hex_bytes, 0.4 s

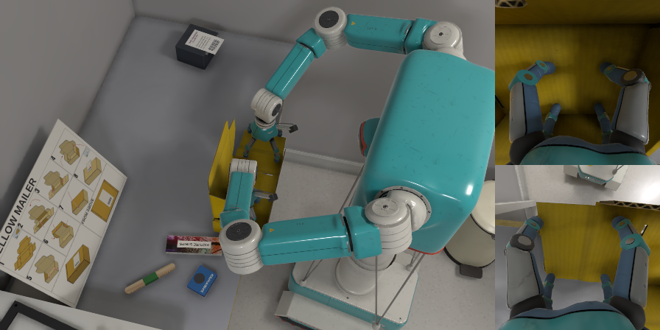R 74 1461 953, 0 100 0, -79 0 -61, 123, tips 0 -68 123, 68 0 123, 0 69 123, -67 0 123. L 10 1468 732, 0 100 0, 53 0 -85, 87, tips 0 50 123, 50 0 123, 0 -50 123, -50 0 123. Base. Camera 2283, 1 86 51, 100 -2 0

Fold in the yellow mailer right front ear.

7AC59F7B87EC7F676707D8008008008008008008008008008008008008008008008008008004EA8008008008078007F4800800800800800800800800800
